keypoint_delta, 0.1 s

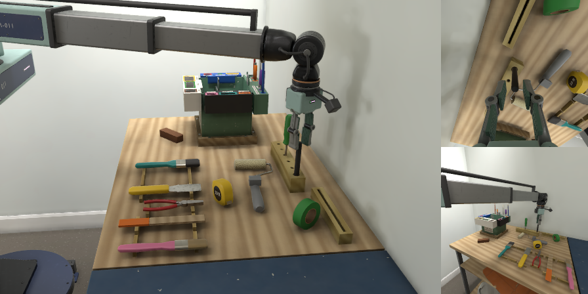R 197 421 985, -1 100 2, -82 0 -58, 30. Base. Camera 560, 0 41 91, 100 0 0

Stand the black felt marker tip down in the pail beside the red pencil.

R499518500
